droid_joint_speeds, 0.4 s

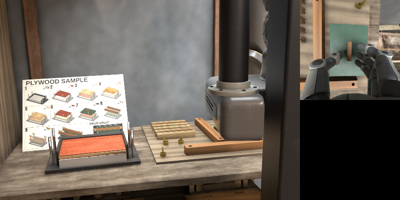R joints -3 41 -8 120 -52 -10 136, 619 -24 913, 40 2 -92, 17 -98 5, 35, tips 0 -30 176, 30 28 178, 0 28 178, -30 28 179. Torso joints 873. Base. Camera -628 272 1265, 98 6 -21, 5 -100 -3

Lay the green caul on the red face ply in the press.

[-0.10, 0.20, -0.11, -0.11, 0.19, -0.15, -0.04, 0.77, 0.000, 0.000, 0.000, 0.000, 0.000, 0.000, 0.000, 0.000, 0.000, 0.000, 0.000, 0.000, 0.000, 0.000, 0.000, 0.000]
